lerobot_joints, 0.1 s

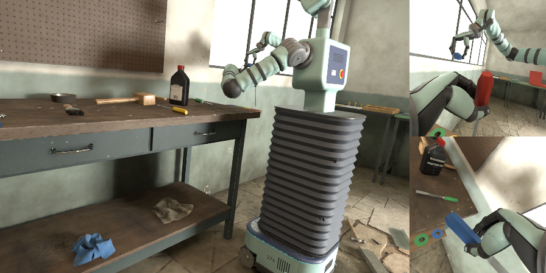R joints 84 57 -51 101 103 -94 65, 539 -126 1157, 0 0 -100, 91 42 0, 20, tips 13 20 105, 17 52 105, 3 52 105. L joints 38 41 -33 109 131 -56 15, 386 6 1064, -53 -73 -42, -65 67 -35, 19, tips 12 -22 104, 17 -53 105, 3 -54 105. Torso joints 285. Base. Camera -593 1410 1085, 68 -70 -23, -70 -71 9
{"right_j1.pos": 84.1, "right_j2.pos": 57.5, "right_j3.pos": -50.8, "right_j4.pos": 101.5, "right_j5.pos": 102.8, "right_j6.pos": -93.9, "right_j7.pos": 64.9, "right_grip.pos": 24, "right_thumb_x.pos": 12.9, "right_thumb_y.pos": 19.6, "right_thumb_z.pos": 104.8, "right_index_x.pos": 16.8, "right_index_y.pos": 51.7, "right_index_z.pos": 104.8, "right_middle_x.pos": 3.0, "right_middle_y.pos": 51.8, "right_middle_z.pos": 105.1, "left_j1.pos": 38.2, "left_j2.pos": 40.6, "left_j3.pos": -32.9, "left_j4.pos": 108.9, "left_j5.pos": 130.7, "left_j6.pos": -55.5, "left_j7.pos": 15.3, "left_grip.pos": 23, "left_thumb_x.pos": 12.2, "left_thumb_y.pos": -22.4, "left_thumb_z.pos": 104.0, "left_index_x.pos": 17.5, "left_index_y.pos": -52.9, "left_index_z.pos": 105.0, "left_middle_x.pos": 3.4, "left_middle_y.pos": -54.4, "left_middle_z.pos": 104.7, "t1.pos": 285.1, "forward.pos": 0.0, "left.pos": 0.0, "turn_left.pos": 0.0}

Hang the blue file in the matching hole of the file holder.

{"right_j1.pos": 84.1, "right_j2.pos": 57.5, "right_j3.pos": -50.8, "right_j4.pos": 101.5, "right_j5.pos": 102.9, "right_j6.pos": -93.9, "right_j7.pos": 64.9, "right_grip.pos": 6, "right_thumb_x.pos": 14.4, "right_thumb_y.pos": 40.1, "right_thumb_z.pos": 99.3, "right_index_x.pos": 16.6, "right_index_y.pos": 38.5, "right_index_z.pos": 99.9, "right_middle_x.pos": 3.5, "right_middle_y.pos": 45.0, "right_middle_z.pos": 102.2, "left_j1.pos": 37.7, "left_j2.pos": 41.2, "left_j3.pos": -33.4, "left_j4.pos": 110.7, "left_j5.pos": 128.1, "left_j6.pos": -54.1, "left_j7.pos": 15.7, "left_grip.pos": 5, "left_thumb_x.pos": 13.0, "left_thumb_y.pos": -41.2, "left_thumb_z.pos": 98.0, "left_index_x.pos": 17.2, "left_index_y.pos": -42.2, "left_index_z.pos": 101.3, "left_middle_x.pos": 3.6, "left_middle_y.pos": -45.7, "left_middle_z.pos": 101.0, "t1.pos": 285.2, "forward.pos": 0.0, "left.pos": 0.0, "turn_left.pos": 0.0}
